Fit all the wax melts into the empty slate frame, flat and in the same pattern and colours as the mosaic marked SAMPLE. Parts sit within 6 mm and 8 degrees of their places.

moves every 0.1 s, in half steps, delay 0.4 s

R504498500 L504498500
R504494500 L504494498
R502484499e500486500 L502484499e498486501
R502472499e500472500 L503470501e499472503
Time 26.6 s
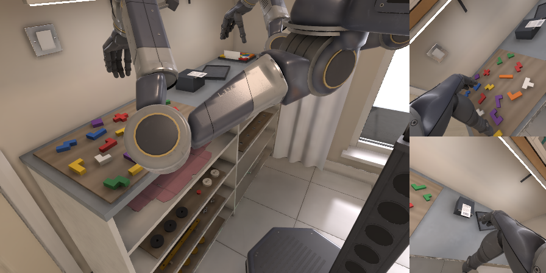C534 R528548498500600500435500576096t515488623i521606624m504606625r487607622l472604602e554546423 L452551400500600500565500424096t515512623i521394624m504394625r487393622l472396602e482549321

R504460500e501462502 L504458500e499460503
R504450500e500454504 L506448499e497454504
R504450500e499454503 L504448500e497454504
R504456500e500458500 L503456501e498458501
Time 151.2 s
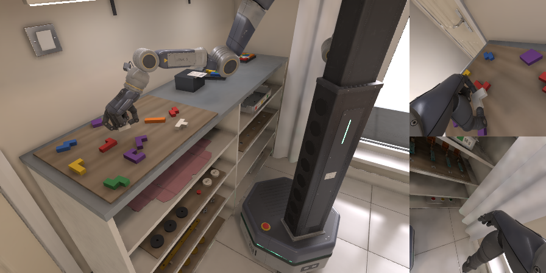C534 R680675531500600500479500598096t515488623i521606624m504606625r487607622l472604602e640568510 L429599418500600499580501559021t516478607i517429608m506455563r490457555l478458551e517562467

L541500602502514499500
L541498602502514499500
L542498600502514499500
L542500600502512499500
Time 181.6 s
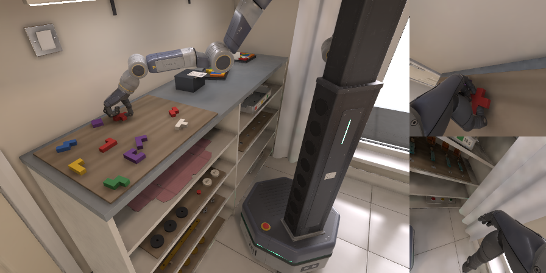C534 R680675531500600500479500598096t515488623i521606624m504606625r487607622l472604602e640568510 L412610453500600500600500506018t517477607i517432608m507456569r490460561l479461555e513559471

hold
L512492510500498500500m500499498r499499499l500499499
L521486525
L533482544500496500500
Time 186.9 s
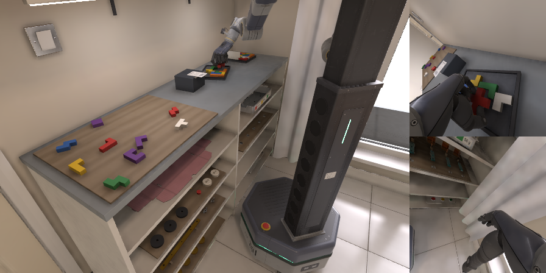C534 R680675531500600500479500598096t515488623i521606624m504606625r487607622l472604602e640568510 L521604591501600501585499553018t517477607i517432608m507455563r490457556l478458551e551545527

L496508497501498502500
L498508496
L499506498
L499506498
L499506498
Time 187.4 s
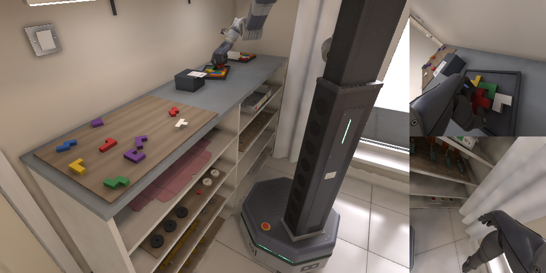C534 R680675531500600500479500598096t515488623i521606624m504606625r487607622l472604602e640568510 L520605591500600501585499553018t517477607i517432608m507455563r490457556l478458551e551545527

L500506500501506502500
L498508501501510502500
L497510499500506500500
L498510496
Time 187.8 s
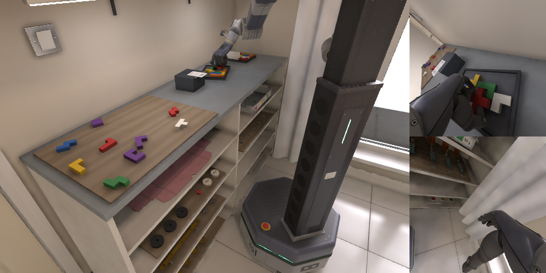C534 R680675531500600500479500598096t515488623i521606624m504606625r487607622l472604602e640568510 L520607591500600501584499554018t517477607i517432608m507455563r490457556l478458551e551545527

L499506498
L499504498
hold
hold
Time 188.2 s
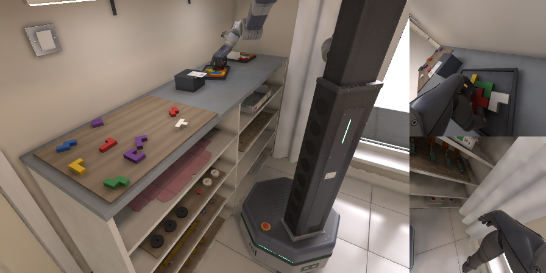C534 R680675531500600500479500598096t515488623i521606624m504606625r487607622l472604602e640568510 L520609592499600501587500550018t517477607i517432608m507455563r490457556l478458551e551545527

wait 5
Lt500497499i501505498
Lt500501500i500501500
Lt500502500i500498500
Lt500503500i500497500
L501498497t499504500i499495500
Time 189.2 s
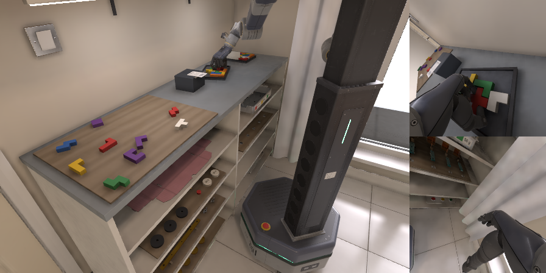C534 R680675531500600500479500598096t515488623i521606624m504606625r487607622l472604602e640568510 L519610592499600501587500550018t517477607i517432608m507455563r490457556l478458551e551545527

Li499494500m500501503r500501502l500501501
Lm500501507r500504504l501503503
Lm500502507r500501505l500501504
Lt500500499i500500499m500500506r500501503l501502504
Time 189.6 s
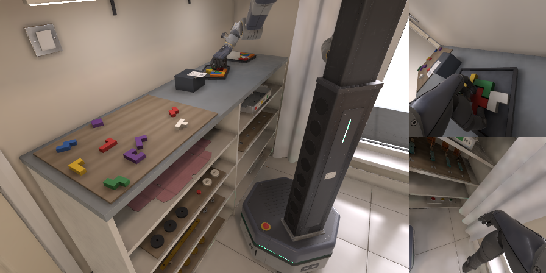C534 R680675531500600500479500598096t515488623i521606624m504606625r487607622l472604602e640568510 L520610592499600501587500550022t517479607i517430608m507455563r490457556l478458551e551545527

Lm500500505r500499505l501501506
Ll501501504
hold
Lr500500502l500500501
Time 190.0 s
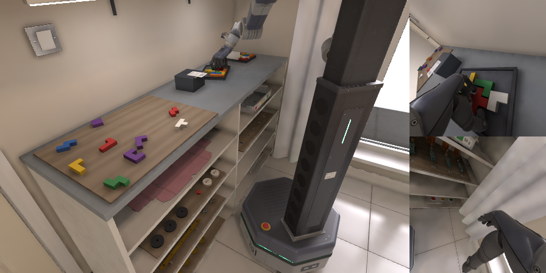C534 R680675531500600500479500598096t515488623i521606624m504606625r487607622l472604602e640568510 L520610592499600501587500550026t516482607i516424608m507457570r490459560l478460554e551545527

L500490496t501496500i501505500r500501502l500500501
L498474492
L491464478500498500500
L480460450500494500500t500498500
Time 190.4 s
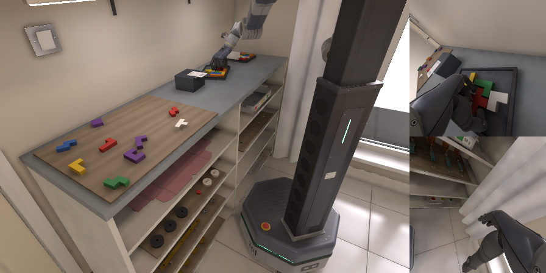C534 R680675531500600500479500598096t515488623i521606624m504606625r487607622l472604602e640568510 L520610592499600501587500550026t516482606i516425607m507457574r490459564l479461559e551545527

L472460425500490500500
L468458411500488500500t500502500
L467458409500486500500t500500499i500503500r500500499
L470462416498488501500t500498500i500500501r499500500
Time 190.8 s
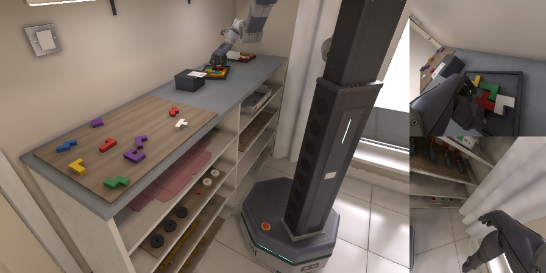C534 R680675531500600500479500598096t515488623i521606624m504606625r487607622l472604602e640568510 L518604588499600502586500551020t517478606i517430607m507457574r490460566l479461559e551548525

L474464424497490499500t500497500i500502500r500500499e515522466
L471464418499488498500t500499501i500499501r500500501e546518471
L468464407498486501500i500499500e556516473
L467474396496486502500e544516467
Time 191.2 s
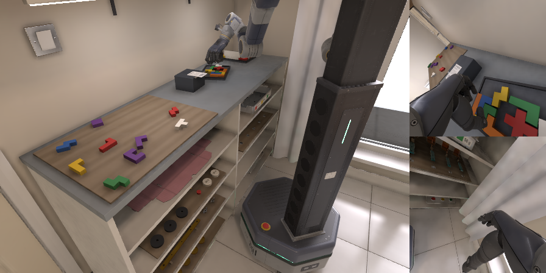C534 R680675531500600500479500598096t515488623i521606624m504606625r487607622l472604602e640568510 L512595570499600502581499559019t517478606i517431607m507457574r490460566l479461559e549560511

L465484392498486501500e528516462
L465492392498484501500e515516457
L468498393498484501500e506518453
L468500393498486501500e500516449
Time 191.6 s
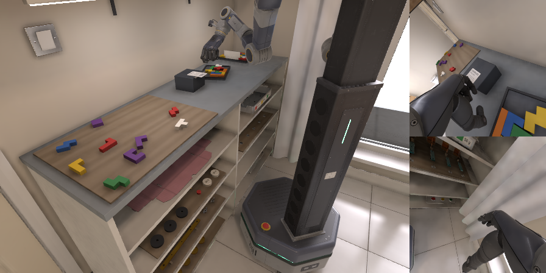C534 R680675531500600500479500598096t515488623i521606624m504606625r487607622l472604602e640568510 L505587551500600502575499566017t517476607i517431608m507457574r490460566l479461560e556564503

L470500392498486501500e496514446
L473506393498486501500
L473512393500486500500
L473522395500486500500
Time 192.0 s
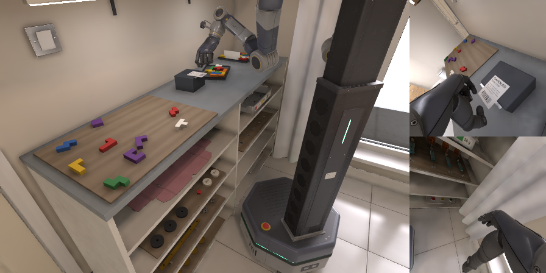C534 R680675531500600500479500598096t515488623i521606624m504606625r487607622l472604602e640568510 L498586527499600502567499574018t517476607i517430608m507457574r490460566l479461560e560569493

L477534398497486499500
L478540400498486501500
L479540401500486500500
L479532397500486500500
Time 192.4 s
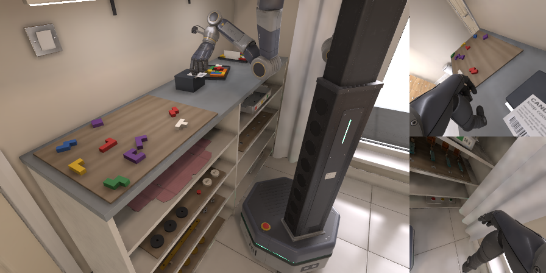C534 R680675531500600500479500598096t515488623i521606624m504606625r487607622l472604602e640568510 L492588503499600502559499581018t517476607i517430608m507457574r490460566l479461560e559572479

L480522394500486500500
L481514393500486500500
L481508392500486500500
L481508392500486500500e514494478
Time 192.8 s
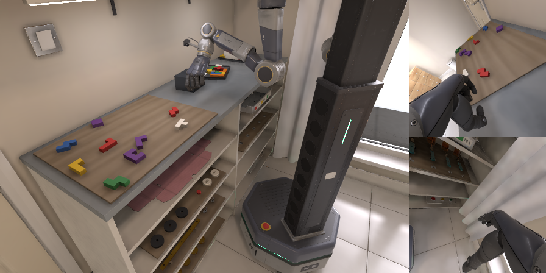C534 R680675531500600500479500598096t515488623i521606624m504606625r487607622l472604602e640568510 L487597481500600501550500587018t517476607i517430608m507457574r490460566l479461560e559572461

L482512395498488501500
L486516407498490501500
L488518421498490501500
L490516443500492500500
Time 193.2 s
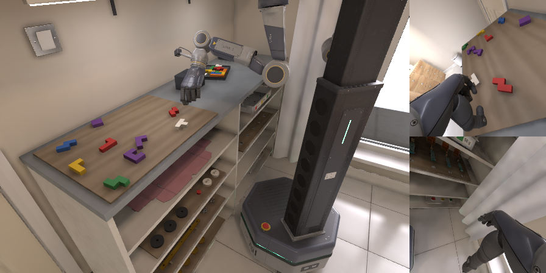C534 R680675531500600500479500598096t515488623i521606624m504606625r487607622l472604602e640568510 L482600457500600501540499592018t517476607i517430608m507457574r490460566l479461560e563570452

L494512465500494500500
L498506483
hold
hold
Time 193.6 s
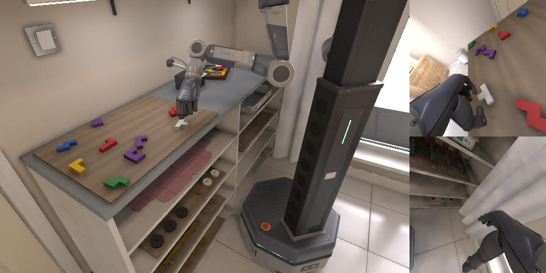C534 R680675531500600500479500598096t515488623i521606624m504606625r487607622l472604602e640568510 L479604437500600501532499595018t517476607i517430608m507457574r490460566l479461560e564569451

L500500500
hold
hold
hold
hold
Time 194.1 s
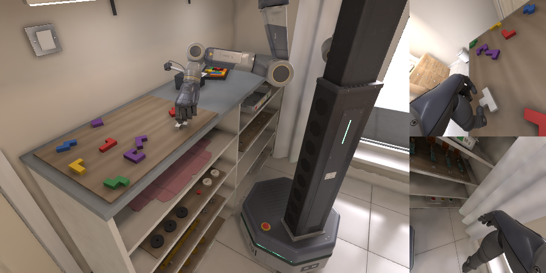C534 R680675531500600500479500598096t515488623i521606624m504606625r487607622l472604602e640568510 L478605434500600501531499595018t517476607i517430608m507457574r490460566l479461560e564570452

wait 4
L502500499
hold
hold
L502510499
L502522499
L502526499
L502524499
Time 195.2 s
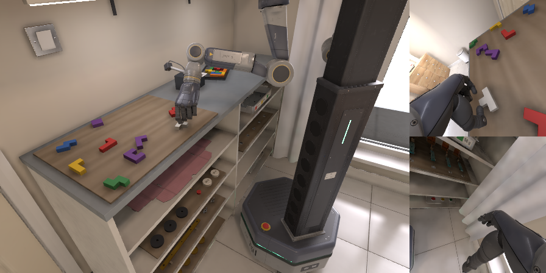C534 R680675531500600500479500598096t515488623i521606624m504606625r487607622l472604602e640568510 L478605434500600500531500595018t517476607i517430608m507457574r490460566l479461560e564570452

L502516499
L501506497
hold
hold
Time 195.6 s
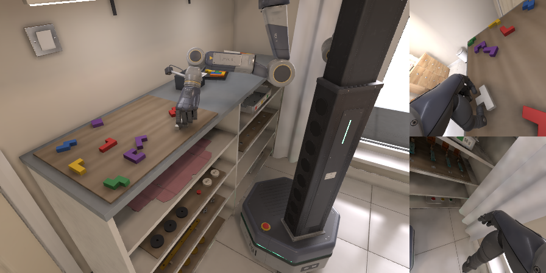C534 R680675531500600500479500598096t515488623i521606624m504606625r487607622l472604602e640568510 L479610434500600500531500595018t517476607i517430608m507457574r490460566l479461560e565570451

Lt500496500i500504500
L500500500t500495500i500505500
Li500505500
Lt501497500i501505500
Li501505500
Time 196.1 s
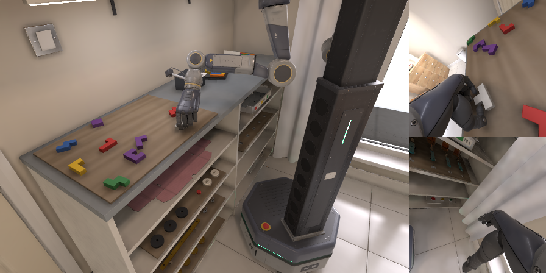C534 R680675531500600500479500598096t515488623i521606624m504606625r487607622l472604602e640568510 L479611434500600500531500595018t517476607i517430608m507457574r490460566l479461560e565569450

Lt501498500i501505500
Lt500498500i500503500
Lt500500499i500501499r500500499
Lt500497497i501504497m500500498r500500497l500499498
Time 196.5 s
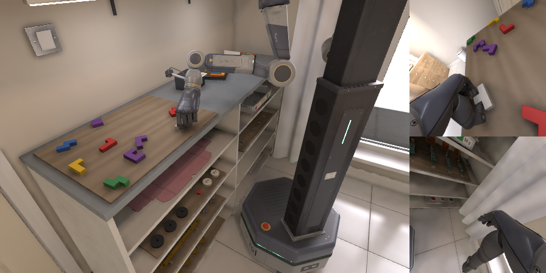C534 R680675531500600500479500598096t515488623i521606624m504606625r487607622l472604602e640568510 L479612434500600500531500595009t517471607i518437608m507457574r490460566l479461560e565569451

Lt500494496i501507496m500500497l501500497
L502498499m500500497r500500497l501500497
L502486499t500493498i501508497m500500497r500500497l501499498
L501472497m500500497r500500497l501500498
L499468498m500500497r500500497l500500498e496500500
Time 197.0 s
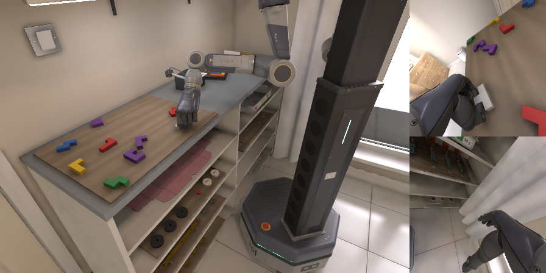C534 R680675531500600500479500598096t515488623i521606624m504606625r487607622l472604602e640568510 L479611434500600500531500595007t518470606i518439607m507457573r490460565l479461559e565569451

L502470499m500500497r500500497l500500498e495500498
L502480499e496502502
Li502509496m500500497r500499497l500499498e499502503
hold
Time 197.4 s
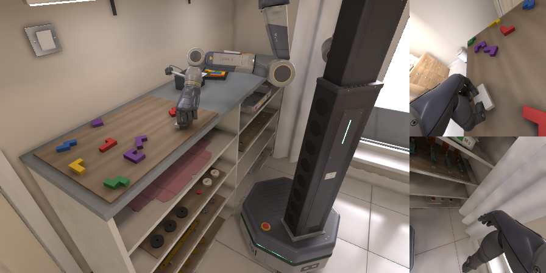C534 R680675531500600500479500598096t515488623i521606624m504606625r487607622l472604602e640568510 L479608434500600501531500595006t518469607i518439608m507457569r490460562l479460556e565570451

hold
Lm500499498r500499499l500499499e502504513
Le502508537
Le503508547
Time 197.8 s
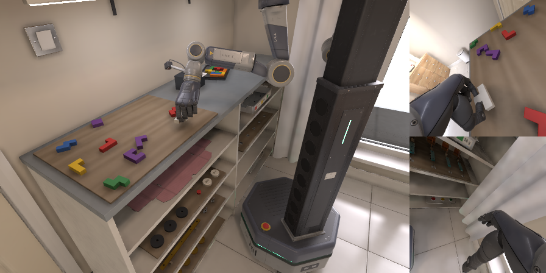C534 R680675531500600500479500598096t515488623i521606624m504606625r487607622l472604602e640568510 L479604434500600501531500595006t518469607i518439608m507456566r490460559l479460553e564570451

Lm500499499r499499499l500499499e500506542
Le499504534
Le500504527
Le499502521
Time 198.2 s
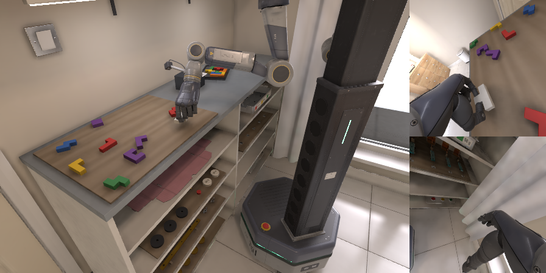C534 R680675531500600500479500598096t515488623i521606624m504606625r487607622l472604602e640568510 L479604434500600501531499595007t518469607i519439609m507456563r490458557l478459552e564571455

Le499502516
hold
Le499500512
L500498500500502500500
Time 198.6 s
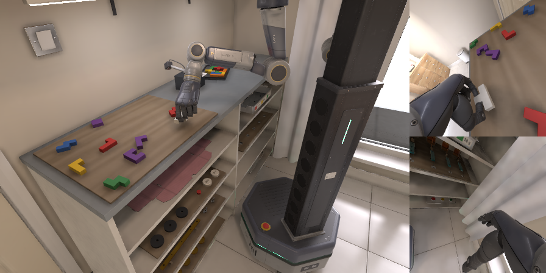C534 R680675531500600500479500598096t515488623i521606624m504606625r487607622l472604602e640568510 L479604434500600500531500595007t518469607i519439609m507455562r490458556l478458551e564572463

L495496507500506500500
L489492519500512500500
L483486528500520500500
L477484540501528502500
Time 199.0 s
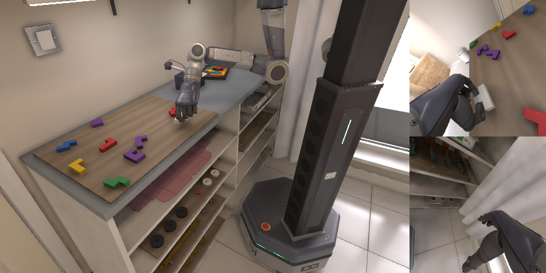C534 R680675531500600500479500598096t515488623i521606624m504606625r487607622l472604602e640568510 L479604434500600500531500595007t518469607i519439609m507455562r490458556l478458551e564572466

L473486549501534502500
L473488553500536500500
L473492560500538500500
L475494563501538502500
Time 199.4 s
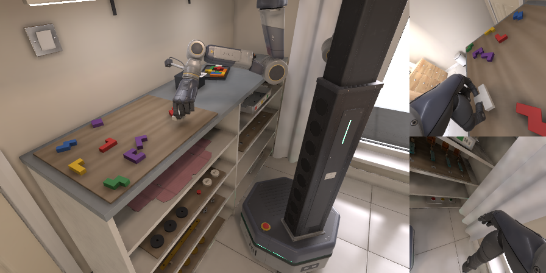C534 R680675531500600500479500598096t515488623i521606624m504606625r487607622l472604602e640568510 L476603438500600500540500592007t518469607i519439609m507455562r490458556l478458551e563572467

L475494563501538502500
L478496564501538502500
L481498567501538502500
L484498568500536500500
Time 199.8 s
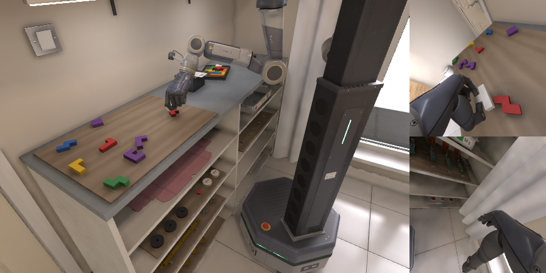C534 R680675531500600500479500598096t515488623i521606624m504606625r487607622l472604602e640568510 L470600451500600500563500577007t518469607i519439609m507455562r490458556l478458551e562572467

L487498569500536500500
L489498570503538501500
L491496569503538501500
L494492570500538500500
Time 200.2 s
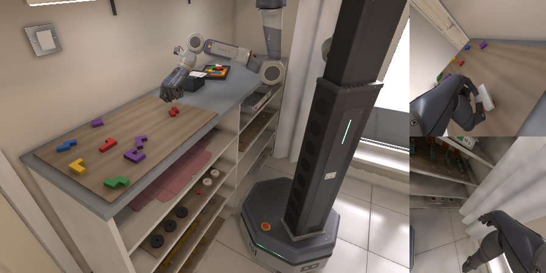C534 R680675531500600500479500598096t515488623i521606624m504606625r487607622l472604602e640568510 L465599466499600500583501555007t518469607i519439609m507455562r490458556l478458551e561572467

L497486571500538500500
L498480570503538501500
L503472570503536501500
L505466571501536502500
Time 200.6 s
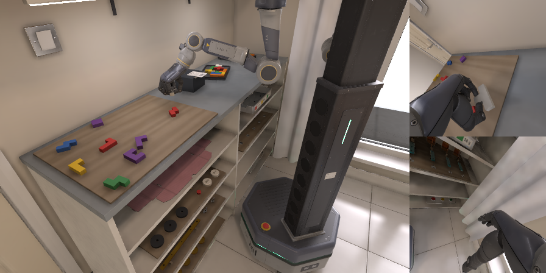C534 R680675531500600500479500598096t515488623i521606624m504606625r487607622l472604602e640568510 L462599482499600501596500529007t518469607i519439609m507455562r490458556l478458551e559572469

L507464570500538500500
L511468568502538499500
L513476567502538499500
L514484566500538500500
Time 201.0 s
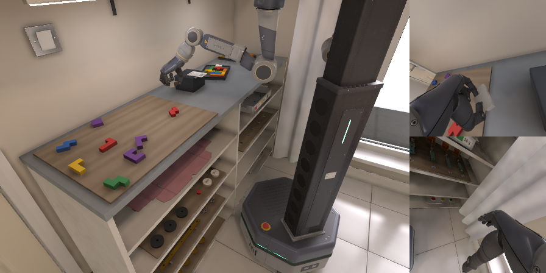C534 R680675531500600500479500598096t515488623i521606624m504606625r487607622l472604602e640568510 L461595498499600502600501501007t518469607i519439609m507455562r490458556l478458551e556572473

L517492567500536500500
L521498566502536499500e486498509
L523500562502538499500
L523498560503538501500
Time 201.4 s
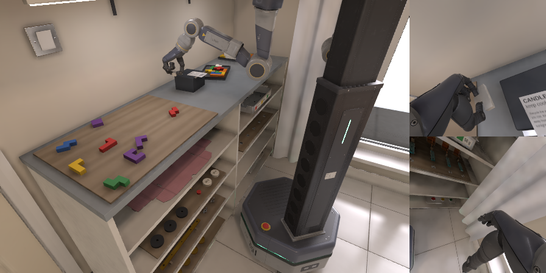C534 R680675531500600500479500598096t515488623i521606624m504606625r487607622l472604602e640568510 L463589512500600502597501475007t518469607i519439609m507455562r490458556l478458551e552572479

L525498561502538499500
L528498558500538500500t501494497i501509495r500499500
L531498554500536500500
L533498553502536499500
